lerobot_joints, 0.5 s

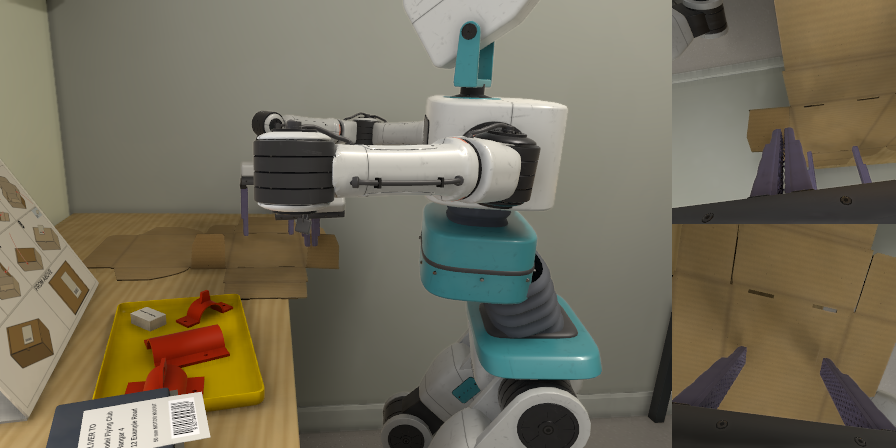R joints 82 43 -78 91 -96 97 -62, 505 -231 836, 0 0 -100, -94 -33 0, 100. L joints 94 41 -99 127 -96 39 11, 364 -44 880, 9 -69 -72, 98 20 -6, 3. Torso joints 267. Base. Camera 181 967 1201, 12 -96 -27, -99 -14 3
{"right_j1.pos": 82.3, "right_j2.pos": 42.8, "right_j3.pos": -78.4, "right_j4.pos": 91.2, "right_j5.pos": -95.5, "right_j6.pos": 96.5, "right_j7.pos": -61.7, "right_grip.pos": 78, "left_j1.pos": 94.0, "left_j2.pos": 40.7, "left_j3.pos": -99.4, "left_j4.pos": 126.6, "left_j5.pos": -95.5, "left_j6.pos": 39.1, "left_j7.pos": 10.7, "left_grip.pos": 3, "t1.pos": 267.3, "forward.pos": 0.0, "left.pos": 0.0, "turn_left.pos": 0.0}

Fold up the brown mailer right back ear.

{"right_j1.pos": 83.5, "right_j2.pos": 44.2, "right_j3.pos": -71.9, "right_j4.pos": 71.7, "right_j5.pos": -87.3, "right_j6.pos": 95.8, "right_j7.pos": -50.8, "right_grip.pos": 100, "left_j1.pos": 97.5, "left_j2.pos": 25.5, "left_j3.pos": -95.0, "left_j4.pos": 104.4, "left_j5.pos": -83.8, "left_j6.pos": 47.9, "left_j7.pos": 2.2, "left_grip.pos": 71, "t1.pos": 267.6, "forward.pos": 0.0, "left.pos": -0.1, "turn_left.pos": 0.0}
